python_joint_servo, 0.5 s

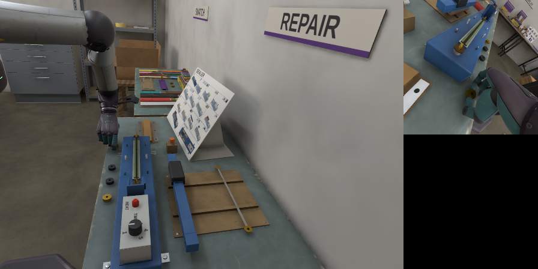R joints -19 93 48 76 100 -85 2, 398 259 0, 0 0 -100, 0 -100 0, 10, tips 18 29 107, 18 63 108, 6 45 63, -10 42 56, -22 42 51. Torso joints 847. Base. Camera 497 -621 511, 25 86 -45, 97 -24 8
arm.servo_j([-0.323, 1.631, 0.830, 1.320, 1.737, -1.488, 0.032])
arm.gripper.move(0.010)
arm.move_thumb(0.018, 0.029, 0.107)
arm.move_index(0.018, 0.063, 0.108)
arm.move_middle(0.006, 0.045, 0.063)
arm.move_ring(-0.010, 0.042, 0.056)
arm.move_little(-0.022, 0.042, 0.051)
torso.move(0.847)
base.move(0.000, 0.000, 0.000)

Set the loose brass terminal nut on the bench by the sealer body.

arm.gripper.move(0.017)
arm.move_thumb(0.018, 0.023, 0.107)
arm.move_index(0.017, 0.069, 0.107)
arm.move_ring(-0.010, 0.042, 0.057)
arm.move_little(-0.021, 0.041, 0.052)
